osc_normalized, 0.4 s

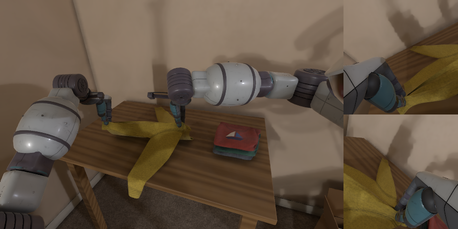R 781 36 151, 7 -3 -100, 91 -40 8, 0, tips 19 45 154, 29 62 155, 6 63 155. L 915 339 152, 7 -3 -100, -91 40 -8, 0, tips 18 -46 154, 26 -63 155, 6 -62 154. Base. Camera 139 238 551, 85 -23 -48, -29 -96 -5

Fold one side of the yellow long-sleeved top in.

[-0.008, 0.015, 0.034, -0.012, -0.004, -0.001, 1.00, 0.000, 0.000, 0.000, 0.000, 0.000, 0.000, 0.000, 0.000, 0.000, -0.021, 0.020, 0.037, -0.009, -0.016, 0.012, 1.00, 0.000, 0.000, 0.000, 0.000, 0.000, 0.000, 0.000, 0.000, 0.000, 0.000, 0.000, 0.000]
